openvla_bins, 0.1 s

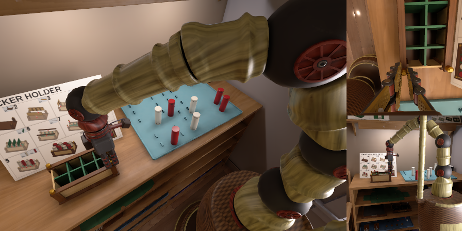R -225 162 584, -7 68 73, -54 -64 55, 11. Base. Camera 1458, 7 -69 -72

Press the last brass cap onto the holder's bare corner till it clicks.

128 128 128 128 128 128 0 128 128 128
